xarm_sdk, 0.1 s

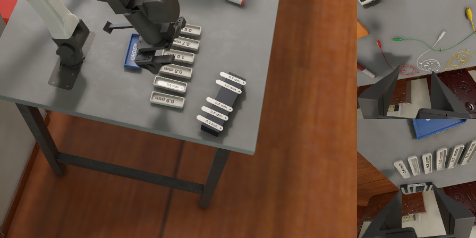R 310 -307 122, 51 1 -86, -1 100 1, 75. L 331 307 107, 42 -5 -91, 39 91 14, 75. Camera 484 -938 1138, -7 43 -90, 96 27 5
right.set_servo_cartesian([310.3, -307.0, 121.8, 179.3, 30.6, -179.9])
right.set_gripper_position(850)
left.set_servo_cartesian([330.9, 306.6, 107.0, 171.4, 23.7, 153.1])
left.set_gripper_position(850)

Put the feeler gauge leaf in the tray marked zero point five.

right.set_servo_cartesian([307.4, -307.0, 121.7, 179.3, 29.9, -179.9])
left.set_servo_cartesian([331.0, 306.7, 107.1, 171.4, 23.7, 153.1])
